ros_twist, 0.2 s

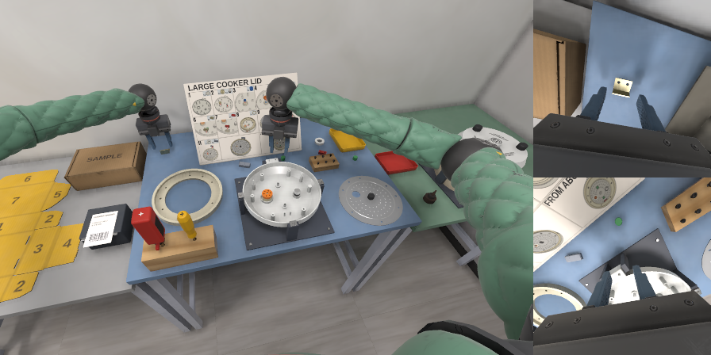R 763 -163 126, -1 0 -100, -32 -95 0, 38. L 958 273 45, 0 0 -100, 8 -100 0, 54. Base. Head -10 48. Camera 145 -13 689, 66 -11 -75, -17 -99 0

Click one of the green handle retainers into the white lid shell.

right_twist: {linear: {x: 0.210, y: -0.102, z: -0.147}, angular: {x: 0.00, y: 0.01, z: 0.54}}
right_gripper: {position: 0.038}
left_twist: {linear: {x: 0.000, y: 0.000, z: 0.000}, angular: {x: 0.00, y: 0.00, z: 0.00}}
left_gripper: {position: 0.054}
cmd_vel: {linear: {x: 0.000, y: 0.000}, angular: {z: 0.00}}
head: {pan: 0.00, tilt: 0.00}
